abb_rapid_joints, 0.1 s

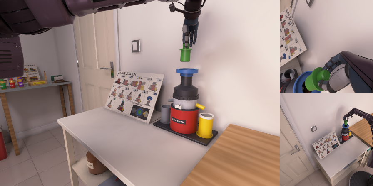R joints 124 70 -114 64 102 -66 -9, 528 -494 416, -1 1 -100, 100 1 -1, 21, tips 13 22 104, 18 56 105, 3 56 105, -10 50 102, -24 52 92. Torso joints 714. Base. Camera -184 -457 367, 94 24 -24, 24 -97 -2
MoveAbsJ [124.3,70.2,-114.4,64.3,102.1,-65.8,-8.8], vmax, fine, tool0;
g_MoveTo 21.4;
Set_thumb [12.5,22.3,104.1];
Set_index [17.5,56.5,105.2];
Set_middle [2.7,56.1,105.1];
Set_ring [-10.4,50.0,102.1];
Set_little [-23.6,51.9,92.0];
Set_torso [714.0];
Set_base [0.0,0.0,0.0];

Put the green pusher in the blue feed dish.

MoveAbsJ [120.7,70.9,-114.3,63.6,102.2,-62.4,-10.2], vmax, fine, tool0;
g_MoveTo 6.4;
Set_thumb [13.6,36.6,99.5];
Set_index [17.0,46.9,102.7];
Set_middle [3.3,51.0,103.3];
Set_ring [-10.4,50.2,102.1];
Set_base [0.0,0.1,0.0];
